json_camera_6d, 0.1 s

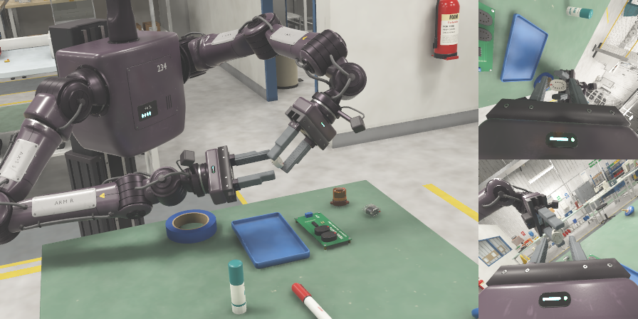R 56 12 1178, 97 -21 -9, 11 78 -62, 42. L 83 1 1169, -65 76 -3, -53 -48 -70, 43. Camera 620, -7 -93 -37
{"right": {"position": [0.056, 0.012, 1.178], "rotation": [-0.201, -0.589, -0.783, 0.110, 0.781, -0.615], "gripper": 0.042}, "left": {"position": [0.083, 0.001, 1.169], "rotation": [0.550, 0.438, -0.711, -0.526, -0.480, -0.702], "gripper": 0.043}}

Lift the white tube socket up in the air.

{"right": {"position": [0.068, 0.009, 1.178], "rotation": [-0.196, -0.591, -0.783, 0.111, 0.779, -0.616], "gripper": 0.042}, "left": {"position": [0.083, 0.001, 1.169], "rotation": [0.549, 0.438, -0.711, -0.526, -0.480, -0.702], "gripper": 0.033}}
